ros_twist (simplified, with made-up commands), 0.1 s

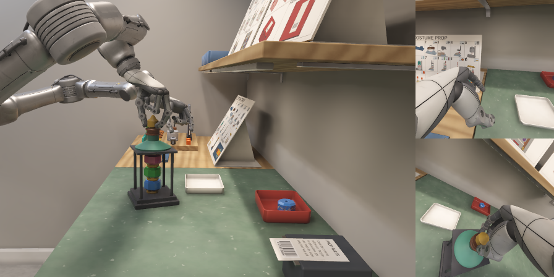R 580 -134 226, 0 1 -100, 81 -58 -1, 23, tips 15 28 134, 27 68 135, 6 67 135, -11 44 63. L 755 151 162, 7 -53 -84, -99 -12 0, 40, tips 12 -12 134, 16 -89 135, 7 -47 80, -11 -43 71. Base. Camera 352 -1077 360, 38 91 -18, 93 -38 3

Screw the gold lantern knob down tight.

right_twist: {linear: {x: -0.006, y: -0.001, z: -0.001}, angular: {x: -0.03, y: 0.01, z: -1.97}}
right_gripper: {position: 0.008}
right_thumb: {thumb_x: 0.000, thumb_y: 0.000, thumb_z: 0.000}
right_index: {index_x: 0.000, index_y: 0.000, index_z: 0.000}
right_middle: {middle_x: 0.000, middle_y: 0.000, middle_z: 0.000}
right_ring: {ring_x: 0.000, ring_y: 0.004, ring_z: -0.009}
left_twist: {linear: {x: 0.000, y: 0.000, z: 0.000}, angular: {x: 0.00, y: 0.00, z: 0.00}}
left_gripper: {position: 0.040}
left_thumb: {thumb_x: 0.000, thumb_y: 0.000, thumb_z: 0.000}
left_index: {index_x: 0.000, index_y: 0.000, index_z: 0.000}
left_middle: {middle_x: 0.000, middle_y: 0.000, middle_z: 0.000}
left_ring: {ring_x: 0.000, ring_y: 0.000, ring_z: 0.000}
cmd_vel: {linear: {x: 0.000, y: 0.000}, angular: {z: 0.00}}
